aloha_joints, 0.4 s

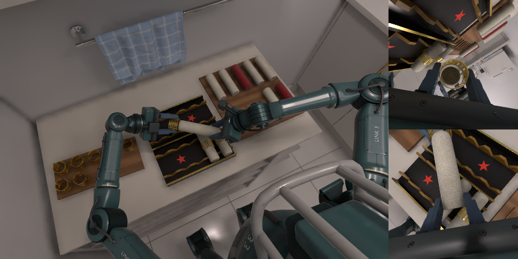R joints 106 43 -110 119 -102 45 31, 462 -58 139, 36 45 -82, 78 -63 0, 37. L joints 67 28 -60 62 123 -77 -126, 559 62 135, -14 -87 -48, 58 -47 67, 45. Torso joints 322. Base. Camera 168 171 893, 40 -20 -90, -44 -90 0
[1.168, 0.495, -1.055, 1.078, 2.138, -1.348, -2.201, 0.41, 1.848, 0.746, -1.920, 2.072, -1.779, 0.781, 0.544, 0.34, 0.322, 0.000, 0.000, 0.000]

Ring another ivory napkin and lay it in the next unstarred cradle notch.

[1.129, 0.511, -1.062, 1.250, 2.101, -1.246, -2.094, 0.31, 1.849, 0.747, -1.920, 2.073, -1.780, 0.781, 0.545, 0.24, 0.322, 0.000, 0.000, 0.000]
